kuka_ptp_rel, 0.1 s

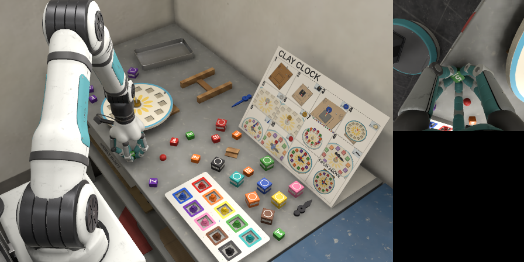R joints -52 49 103 0 28 71, 377 412 798, 0 0 -100, 95 -32 0, 22, tips 0 -19 146, 17 -5 146, 10 16 146, -11 16 146, -18 -6 146. Torso joints 718. Base. Camera 2 -549 1838, 40 61 -69, 82 -57 -3

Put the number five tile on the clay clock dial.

PTP_REL {A1 -0.07, A2 -0.19, A3 0.00, A4 0.00, A5 0.18, A6 0.07}
GRIP(6.9)
